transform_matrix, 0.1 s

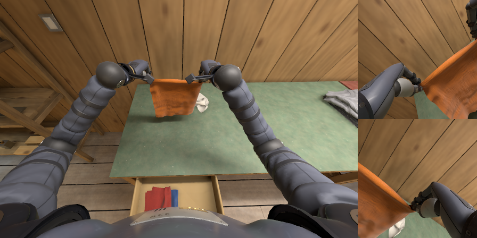R 609 -105 1133, 47 5 -88, 88 8 47, 0, tips 15 43 124, 22 50 126, 3 49 125, -12 47 122, -27 49 109. L 603 138 1134, 43 -10 -90, -88 20 -44, 0, tips 14 -42 125, 22 -51 126, 9 -51 127, -12 -47 121, -27 -49 109. Base. Head 0 52. Camera 125 0 1453, 62 0 -79, 0 -100 0
right matrix: -0.095 0.878 0.468 0.609 0.995 0.082 0.049 -0.105 0.004 0.471 -0.882 1.133; gripper: 0.000; thumb: 0.015 0.043 0.124; index: 0.022 0.050 0.126; middle: 0.003 0.049 0.125; ring: -0.012 0.047 0.122; little: -0.027 0.049 0.109
left matrix: -0.218 -0.875 0.432 0.603 -0.976 0.195 -0.096 0.138 0.000 -0.443 -0.897 1.134; gripper: 0.000; thumb: 0.014 -0.042 0.125; index: 0.022 -0.051 0.126; middle: 0.009 -0.051 0.127; ring: -0.012 -0.047 0.121; little: -0.027 -0.049 0.109
base: 0.000 0.000 0.000
head: 0.000 0.907

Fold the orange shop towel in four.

right matrix: -0.093 0.878 0.469 0.609 0.996 0.082 0.043 -0.108 0.000 0.471 -0.882 1.133; thumb: 0.020 0.076 0.106; index: 0.018 0.030 0.116; middle: 0.005 0.041 0.120
left matrix: -0.212 -0.877 0.431 0.603 -0.977 0.190 -0.094 0.140 0.000 -0.441 -0.897 1.134; thumb: 0.019 -0.080 0.106; index: 0.018 -0.029 0.115; middle: 0.005 -0.037 0.119
